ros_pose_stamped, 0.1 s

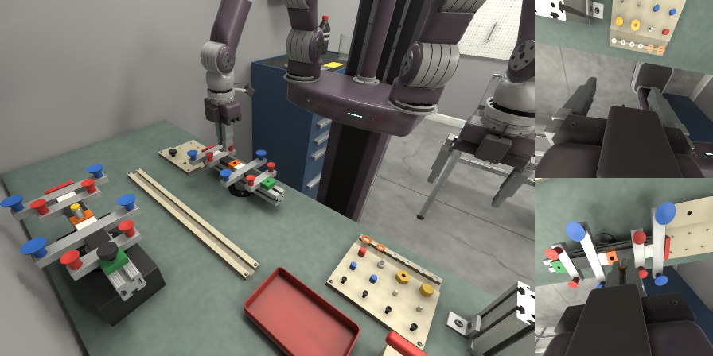R 439 -183 150, 0 -1 -100, 1 -100 1, 13. L 320 371 219, 0 1 -100, 0 -100 -1, 94. Base. Camera 837 317 501, -61 -51 -61, -66 75 3
right_pose: {position: {x: 0.4385, y: -0.1830, z: 0.1498}, orientation: {x: 1.000, y: 0.004, z: 0.000, w: 0.004}}
right_gripper: {position: 0.0134}
left_pose: {position: {x: 0.3200, y: 0.3707, z: 0.2188}, orientation: {x: -1.000, y: 0.000, z: -0.001, w: 0.004}}
left_gripper: {position: 0.0940}
base: {forward: 0.0000, left: 0.0000, turn_left: 0.000}

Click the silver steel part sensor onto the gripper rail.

right_pose: {position: {x: 0.4309, y: -0.1575, z: 0.1380}, orientation: {x: 1.000, y: 0.005, z: -0.001, w: 0.000}}
right_gripper: {position: 0.0003}
left_pose: {position: {x: 0.3201, y: 0.3706, z: 0.2188}, orientation: {x: -1.000, y: 0.000, z: -0.001, w: 0.003}}
